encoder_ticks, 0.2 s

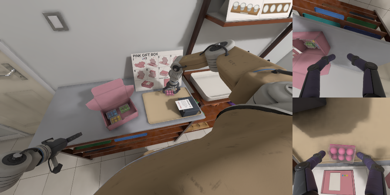R joints 81 47 -120 67 -50 -4 56, 437 -498 29, 13 -17 -98, 53 84 -7, 84, tips 0 -50 146, 0 50 147. L joints 81 48 -106 129 -46 -43 60, 387 187 147, 50 -28 -82, 14 96 -24, 30, tips 0 23 146, 0 -23 147. Torso joints 602. Base. Head -32 52. Camera 81 -40 645, 53 -32 -79, -52 -85 0
2966,2583,680,2809,1483,1997,2688,84,0,-50,146,0,50,147,2975,2592,841,3516,1526,1557,2726,30,0,23,146,0,-23,147,602,0,0,2048,1689,2635

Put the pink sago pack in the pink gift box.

2964,2583,680,2810,1487,1994,2688,83,0,-51,146,0,50,147,2974,2592,841,3515,1526,1557,2726,30,0,23,146,0,-23,147,602,0,0,2048,1689,2635
